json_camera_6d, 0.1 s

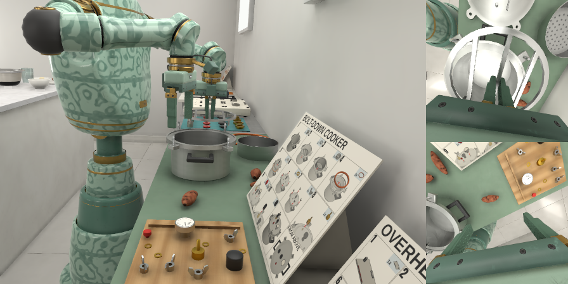R -83 -61 852, -4 96 27, -25 25 -93, 110. L -12 -95 1190, -5 96 28, 100 4 3, 7. Base. Camera 422, 4 -96 -27
{"right": {"position": [-0.083, -0.061, 0.852], "rotation": [0.967, 0.104, -0.232, -0.252, 0.253, -0.934], "gripper": 0.110}, "left": {"position": [-0.012, -0.095, 1.190], "rotation": [-0.020, -0.285, 0.958, 0.999, 0.042, 0.033], "gripper": 0.007}, "base": [0.000, 0.000, 0.000]}

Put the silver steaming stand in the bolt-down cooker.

{"right": {"position": [-0.083, -0.061, 0.852], "rotation": [0.967, 0.104, -0.232, -0.252, 0.254, -0.934], "gripper": 0.110}, "left": {"position": [-0.031, -0.085, 1.150], "rotation": [-0.019, -0.276, 0.961, 0.999, 0.041, 0.031], "gripper": 0.000}, "base": [0.000, 0.000, 0.000]}
